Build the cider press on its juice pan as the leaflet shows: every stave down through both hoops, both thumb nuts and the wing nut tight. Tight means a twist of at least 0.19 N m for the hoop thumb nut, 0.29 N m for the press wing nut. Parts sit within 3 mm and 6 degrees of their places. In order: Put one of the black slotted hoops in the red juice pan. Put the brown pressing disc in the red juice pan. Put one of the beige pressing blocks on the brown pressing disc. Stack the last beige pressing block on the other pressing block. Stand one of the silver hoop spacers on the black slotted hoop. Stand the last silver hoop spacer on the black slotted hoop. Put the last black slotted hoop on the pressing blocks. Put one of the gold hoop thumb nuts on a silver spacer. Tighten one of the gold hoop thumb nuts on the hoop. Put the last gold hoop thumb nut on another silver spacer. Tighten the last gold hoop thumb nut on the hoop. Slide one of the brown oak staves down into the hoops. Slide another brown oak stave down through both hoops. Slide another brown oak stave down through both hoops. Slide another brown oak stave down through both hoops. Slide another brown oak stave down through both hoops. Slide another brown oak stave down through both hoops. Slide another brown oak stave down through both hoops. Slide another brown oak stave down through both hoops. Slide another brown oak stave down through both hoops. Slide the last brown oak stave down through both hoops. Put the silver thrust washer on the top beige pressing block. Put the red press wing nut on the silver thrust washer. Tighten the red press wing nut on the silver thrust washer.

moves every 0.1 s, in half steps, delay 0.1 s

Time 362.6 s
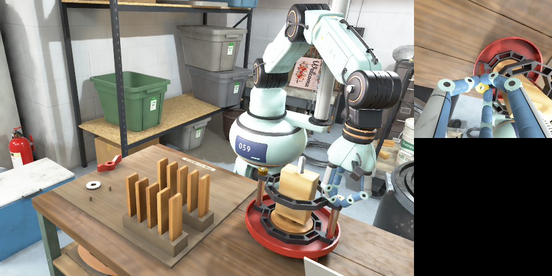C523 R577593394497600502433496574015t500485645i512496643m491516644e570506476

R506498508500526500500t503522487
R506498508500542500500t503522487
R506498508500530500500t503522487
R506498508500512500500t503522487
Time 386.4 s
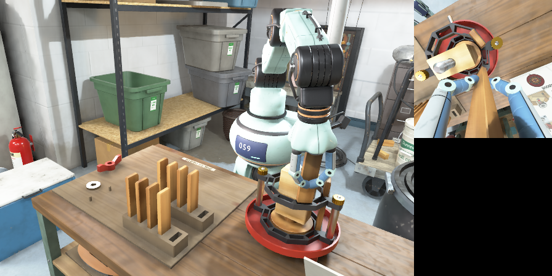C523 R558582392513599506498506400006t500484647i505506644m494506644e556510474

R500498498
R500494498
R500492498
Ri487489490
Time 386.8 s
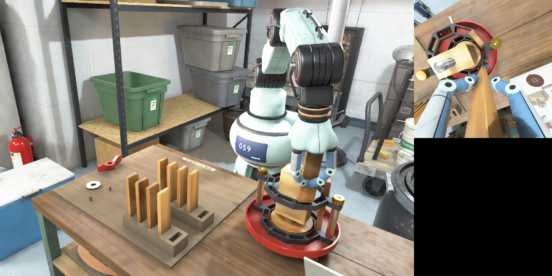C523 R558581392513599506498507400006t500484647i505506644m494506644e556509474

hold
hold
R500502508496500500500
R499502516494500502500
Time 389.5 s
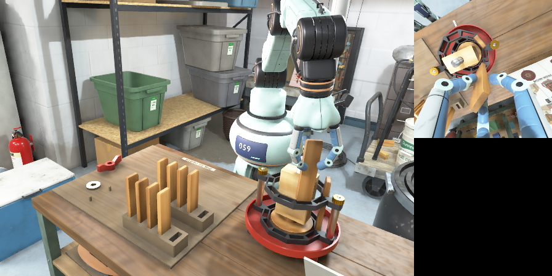C523 R558568394512599503497503400025t500480647i517510647m483511647e556502479

R500462500
R500466500
R500476500
hold
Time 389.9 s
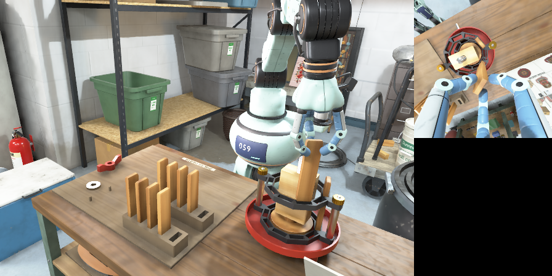C523 R558561394512599503497503400025t500480647i517510647m483511647e556502479

R500498500
hold
hold
hold
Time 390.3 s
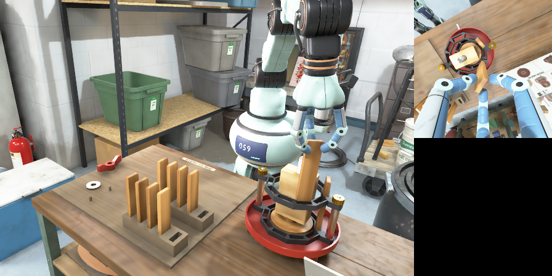C523 R558560394512599503497503400025t500480647i517510647m483511647e556502479

hold
hold
hold
Rt500501500i499499500m501499500
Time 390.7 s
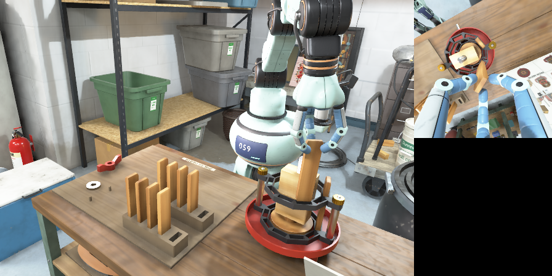C523 R558560394512599503497503400025t500480647i517510647m483511647e556502479

Rt500505500i496497500m504497500
hold
Rt500505500i496497500m504497500
Rt500501499i499499499m501499499
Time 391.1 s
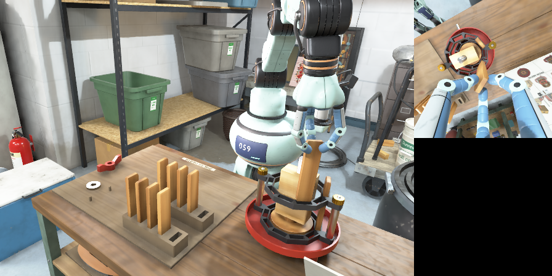C523 R558560394512599503497503400018t500483647i514509647m485509647e556502479

Rt500507497i492495496m508495496
Rt500513493i486491491m514491491
Rt500516492i483489489m517489489
Rt500516492i488490492m511490492
Ri489490492m511490492
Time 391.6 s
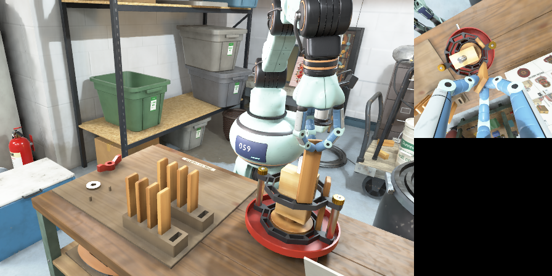C523 R558561394512599503497503400007t500484646i506507643m494507643e556502479

hold
hold
R500494500
R500490498
R500494494500500502500
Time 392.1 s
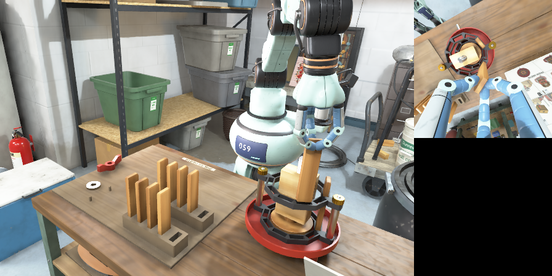C523 R558560394512599503497503400007t500484646i506507643m494507643e556502479

R500498492502502506500
R500500492
R500500494500500504500
R500500498500500502500
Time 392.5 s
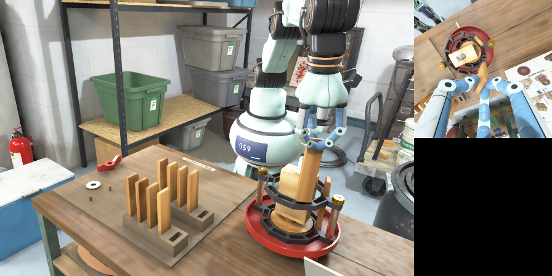C523 R558559392509600503497504400007t500484646i506507643m494507643e557505476

hold
hold
R500502498504500496500
R500506498508500490500
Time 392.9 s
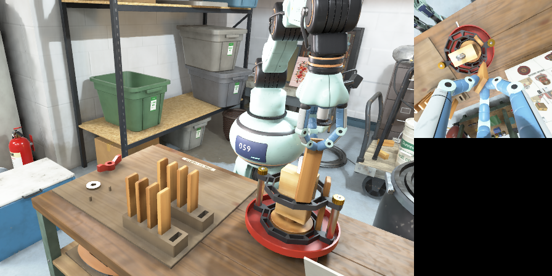C523 R558559392509600504496504400007t500484646i506507643m494507643e557505476

R498506498
hold
hold
hold
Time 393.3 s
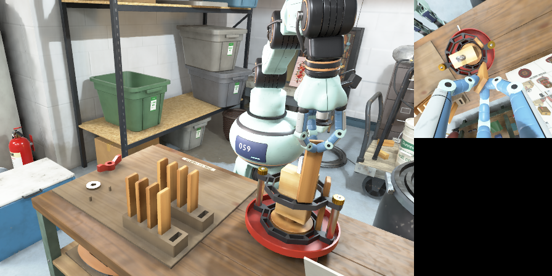C523 R558560392513599507497508400007t500484646i506507643m494507643e556511473

R500512502
R500520504
R500514504
hold
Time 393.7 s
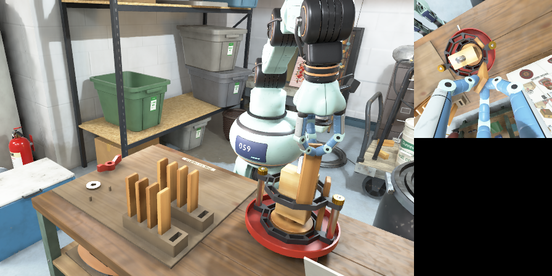C523 R558563393513599507497508400007t500484646i506507643m494507643e556509474

R500500500
hold
R500504500
R500520500
R500538500
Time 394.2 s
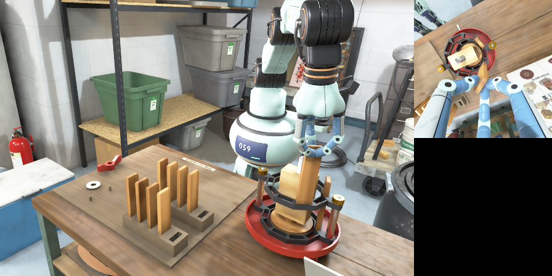C523 R558565393513599507497508400007t500484646i506507643m494507643e556509474

R498554498500500498500
R498564498
R500566498
R500560500
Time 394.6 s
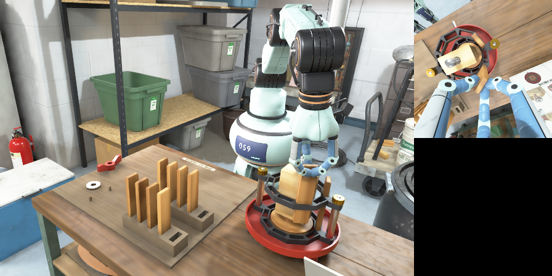C523 R558578392514599508497508400007t500484646i506507643m494507643e556510474

R500548500
R500534500
R500528500
R500522500
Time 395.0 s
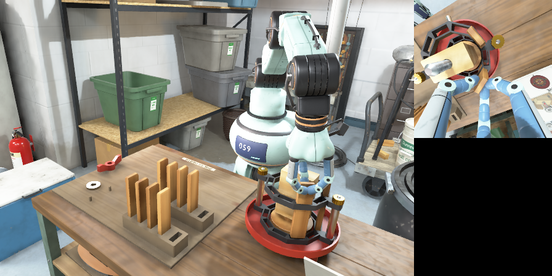C523 R558587392514599508497508400007t500484646i506507643m494507643e555511473

R500512500
hold
R500500500
hold
Rt500511495i492493495m508493495
R500500498t500504498i497497498m503497498
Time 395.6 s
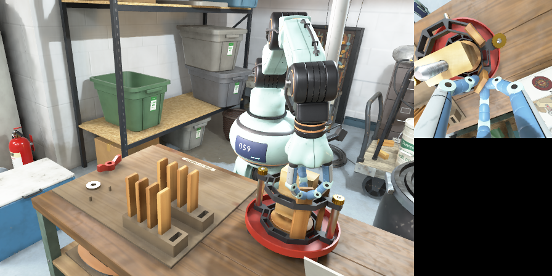C523 R558589392514599507497508400007t500484646i506507643m494507643e555512473

R500500496t500499500i501500500m499500500
Rt500497500i503502500m497502500
Rt500496500i504503500m496503500
Rt500495500i508503502m492503502
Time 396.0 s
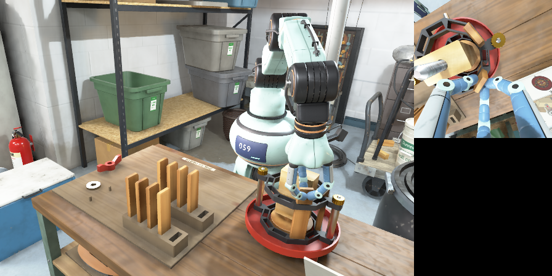C523 R558589392514599507497508400014t500481647i509509643m491509643e555512472

Ri509502503m491502503
Rt500499500
Ri505501502m495501502
R500496500t500496500i507503501m493503501
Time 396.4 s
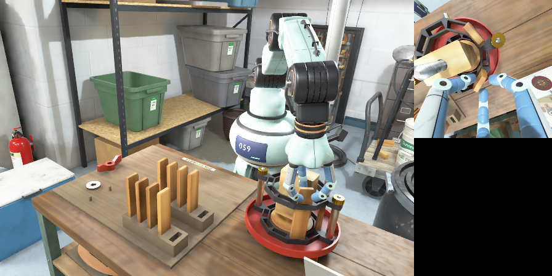C523 R558589392514599507497508400026t500477647i517511646m483511646e555512472

R498478500500502500500
R494458502500504500500
R484444507502512502500
R467438514502522502500
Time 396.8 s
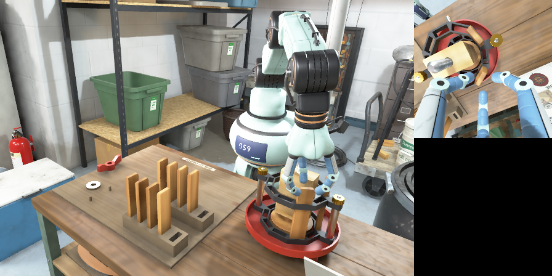C523 R557582392514599507494508401037t500473647i523513647m477513647e555511473

R441444527504540504500
R414456538506558506500
R398474547506570506500
R391490551506576506500
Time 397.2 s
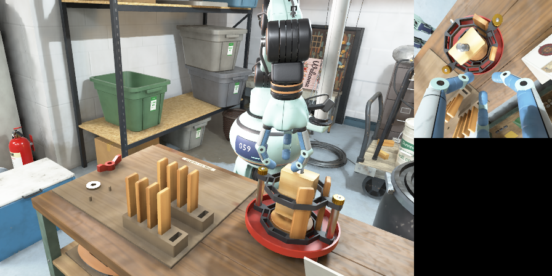C523 R542572398513599505460510409038t500473647i523514647m477514647e550503479

R391500551506584506500
R391508551506590506500
R399516549506592506500
R412526546506592504500
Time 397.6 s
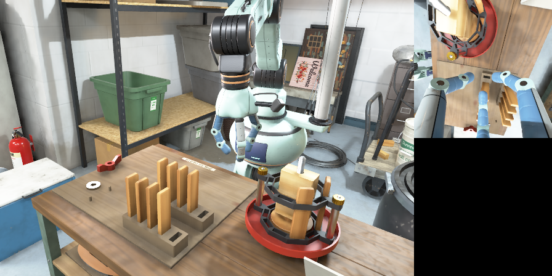C523 R515573410511599501409510461038t500473647i523514647m477514647e538494489

R424534542504592504500
R434540539504590504500
R442542535504588502500
R452540530502578502500
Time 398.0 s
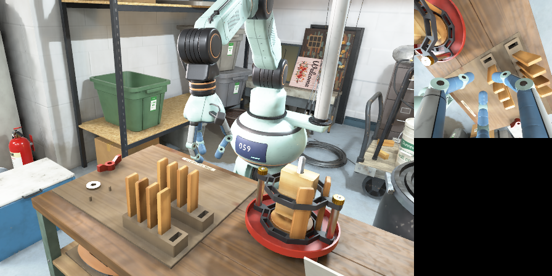C523 R501580418509600497403509521038t500473647i523514647m477514647e533493493

R465532520502560502500
R477520513500540502500
R488510507500520500500
hold
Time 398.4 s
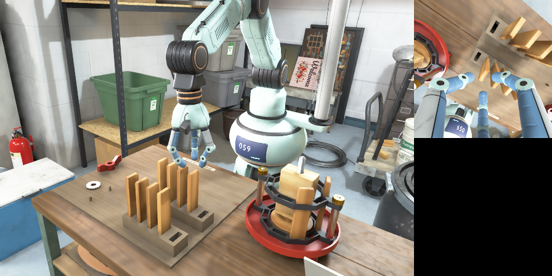C523 R494586422507600495419509557038t500473647i523514647m477514647e529493495

hold
hold
R502522498500498502500
R502542498
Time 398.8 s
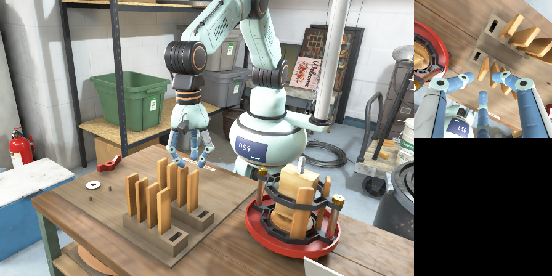C523 R494587422507600495419509558038t500473647i523514647m477514647e529493495

R500548500500498502500
R500540500
R500522500
R500508500
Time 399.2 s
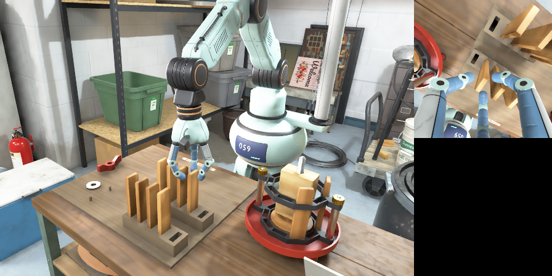C523 R494596421506600495418508557038t500473647i523514647m477514647e528496493

hold
hold
Rt500506500i495497500m505497500
hold
Rt500506500i495497500
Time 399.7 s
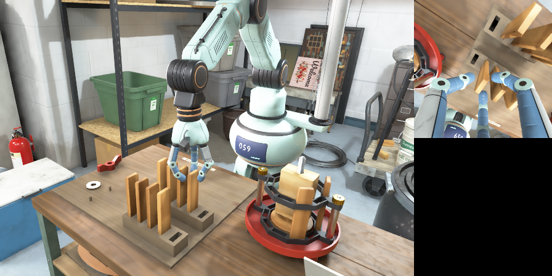C523 R494597421506600495418508557032t500476647i521512647m479512647e528496493

Rt500506500i495497500m505497500
Rt500505500i495497500m505497500
Rt500506500i495497500m505497500
Rt500503500i495497500m505497500
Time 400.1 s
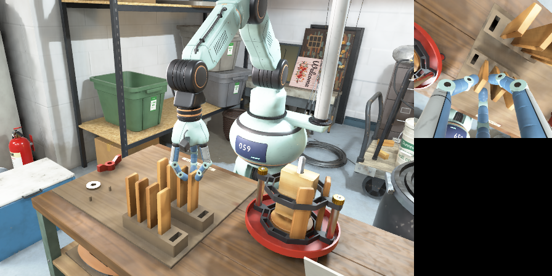C523 R494597421506600495418508557019t500483647i515509647m485509647e528496493

Rt500500499i499499499m505496499
Rm506496499
Rm506496499
Rt500507498i494496498m504497498
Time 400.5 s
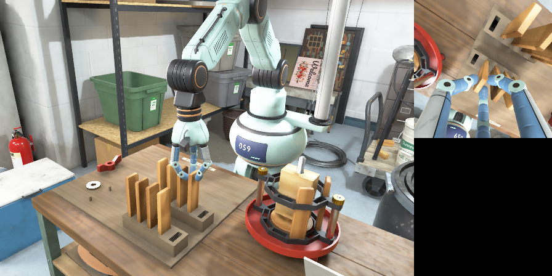C523 R494597421506600495418508557016t500482647i514508647m489507647e528496493

Rt500513495i487492494m509493493
Rt500518492i482489489m515489489
Ri484489489m516488488
hold
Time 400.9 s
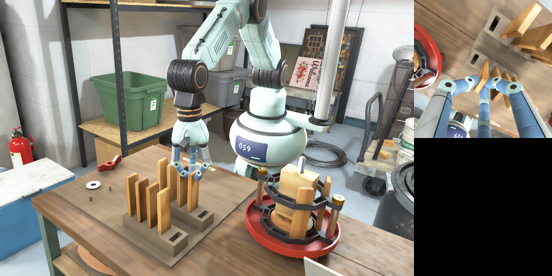C523 R494597421506600495418508557007t500484647i506507644m494507645e528496493

Rm513489490
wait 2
R500478500
R502452500
R506422498
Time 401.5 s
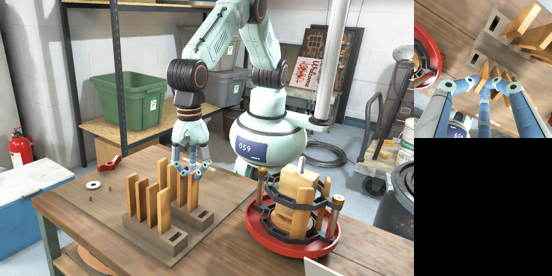C523 R494593421506600495418508557007t500484647i506507644m494507645e529494494

R514404495502502500500
R539406484502506500500
R565418473504510502500
R586432464504512502500
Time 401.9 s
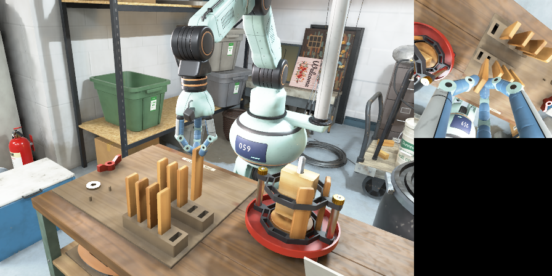C523 R498576420506600495420507559007t500484647i506507644m494507645e533489497

R596440461504514502500
R598448461504514502500
R600448459504514502500
R602448457504514502500
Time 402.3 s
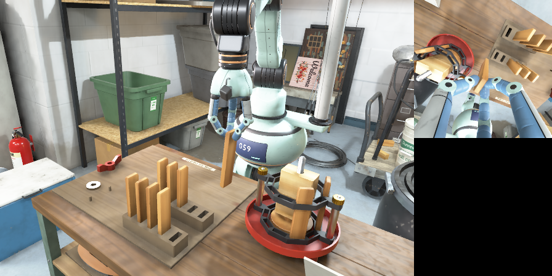C523 R518562412503600497426504567007t500484647i506507644m494507645e543487496

R600450457504514504500
R600452455504514504500
R600452455504516502500
R602456455504516502500
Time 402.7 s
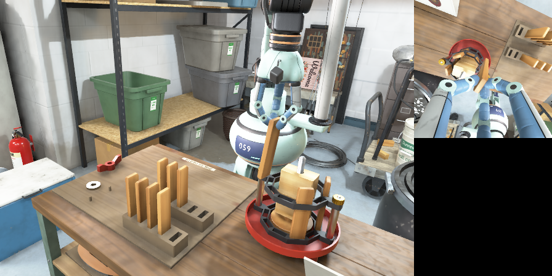C523 R544550402499600500435499576007t500484647i506507644m494507645e555492486

R598466455504514504500
R588492462504512504500
R573522472504510502500
R551546482502508500500
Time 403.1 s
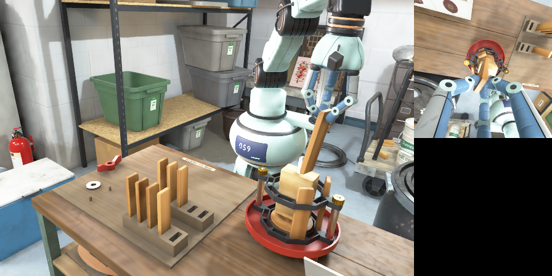C523 R565545394497600503443495582007t500484647i506507644m494507645e565508474

R528558493502504500500
R514554501502502500500
R504542502
R502522502
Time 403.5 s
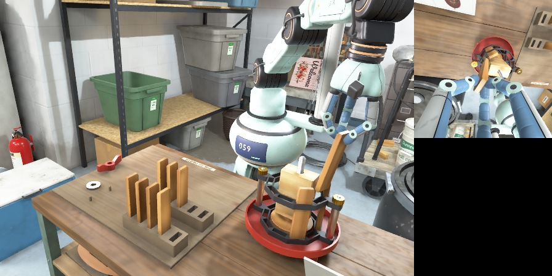C523 R570556393496600505446493584007t500484647i506507644m494507645e567507475

hold
hold
hold
R498510502496500498500
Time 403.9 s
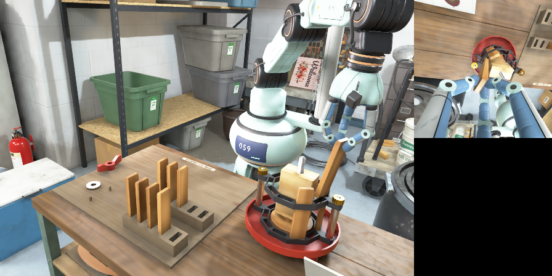C523 R571558393496600505446494584007t500484647i506507644m494507645e567506476

R496520506494498498500
R496522508
R498518504
R500512498
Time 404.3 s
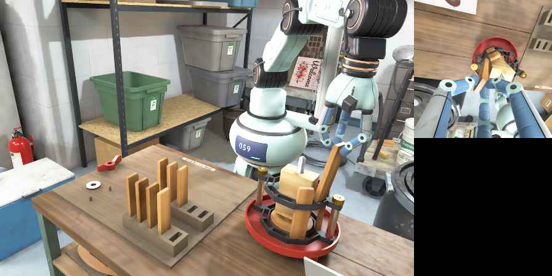C523 R570562394497600503445497583007t500484647i506507644m494507645e566501479

hold
hold
hold
R496508510
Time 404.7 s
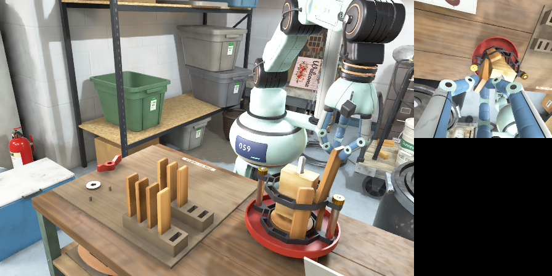C523 R570563394497600502445497583007t500484647i506507644m494507645e566501479

R491520518502502500500
R491536518
R493552514
R496560510
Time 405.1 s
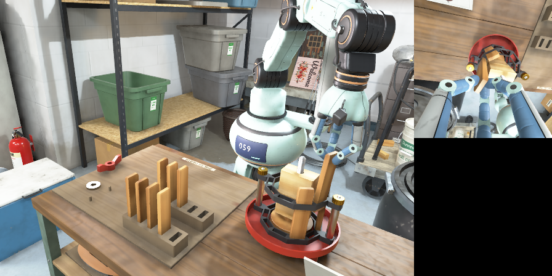C523 R568569397498600503446496584007t500485647i506507644m494507645e565499481

R496564506
R498556504
R498542502
R500524502
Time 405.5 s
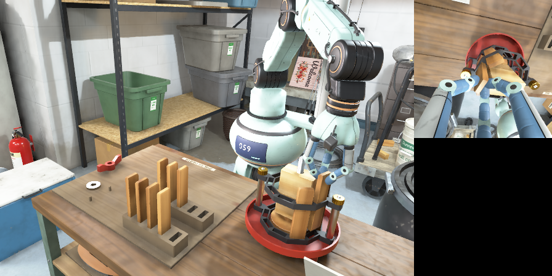C523 R568582397498600503446496584007t500485647i506507644m494507645e565500480

R500508502
hold
hold
R498508502502500500500
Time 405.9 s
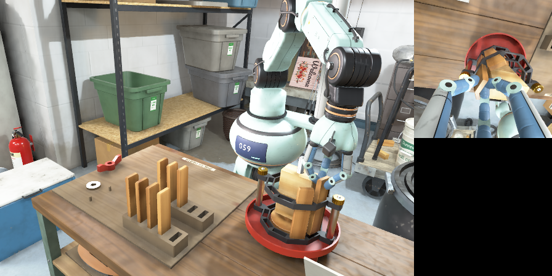C523 R568584397498600503446496584007t500485647i506507644m494507645e565500480

R498516502
R500520500
R500518500
R500510500
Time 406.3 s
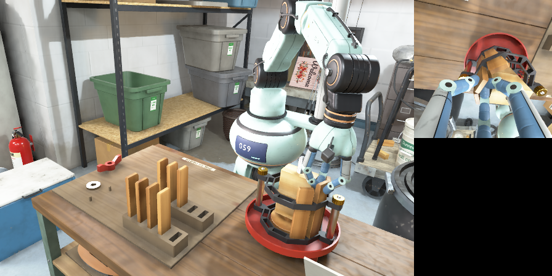C523 R568587397498600503446496584007t500485647i506507644m494507645e565501479

hold
R500500502
hold
Rt500512494i490492493m510491492
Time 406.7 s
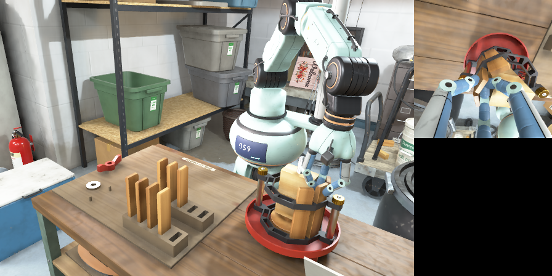C523 R568588397498600503446496584007t500484647i506507644m494507645e565502479

Rt500504498i497497498m503497498
Rt500499500i501501500m499501500
Rt500497500i503502500m497502500
R500500500t500496500i504502500m496502500
Rt500493500i510504501m490503501
Rt500495500i512504502m490503502
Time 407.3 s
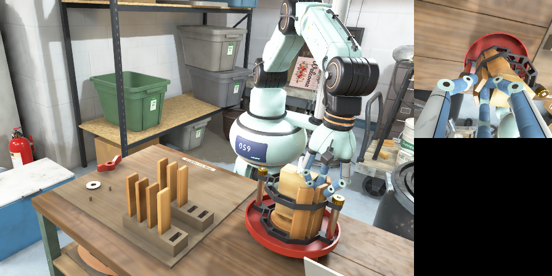C523 R568588397498600504446496584013t500481647i509509644m492509645e565502478

Rt500499500i510503502m492502501
Ri504501501
Rm498500500
Ri500499500
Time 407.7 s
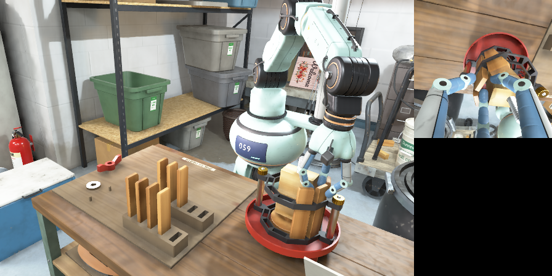C523 R568588397498600504446496584029t500477647i520512646m482512646e565502478

hold
hold
R498480500
R494456500
R482436499500498498500
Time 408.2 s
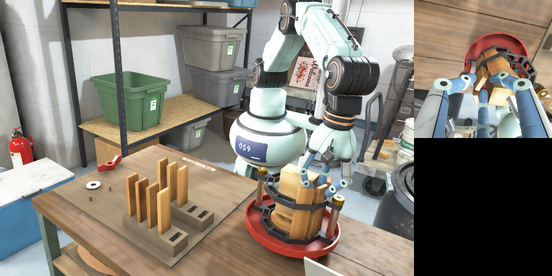C523 R568586397498600504446495584029t500478647i520511646m481511646e565501479

R464428498498494498500
R434436497496490500500
R406452497494488500500
R390474499494486500500
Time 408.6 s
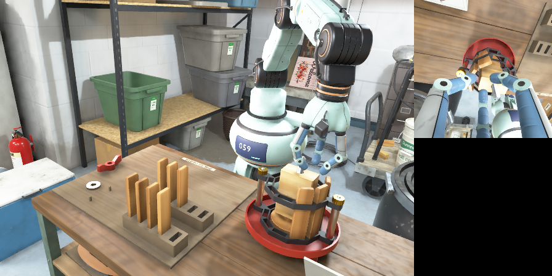C523 R557571397498600501441498581029t500478647i520511646m481511646e558497482

R380490498492484500500
R378502500492484500500
R380508502492484502500
R380512506492484502500
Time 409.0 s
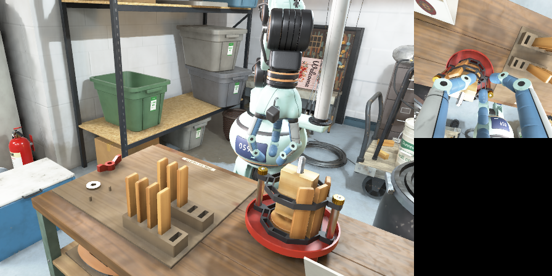C523 R530569396499600495432503573029t500478647i520511646m481511646e546498484

R379516510492484502500
R381520514492486502500
R381524516492486504500
R391530515492486504500
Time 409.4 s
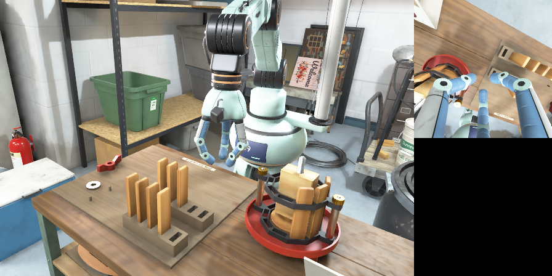C523 R507572397499600490425506566029t500478647i520511646m481511646e537500485

R401538511492488502500
R418544508496492502500
R434544505498496502500
R454540502
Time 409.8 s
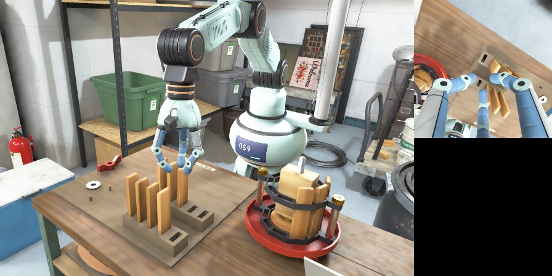C523 R485580400499599485419508558029t500478647i520511646m481511646e526507485

R470532501
R484520499
hold
hold
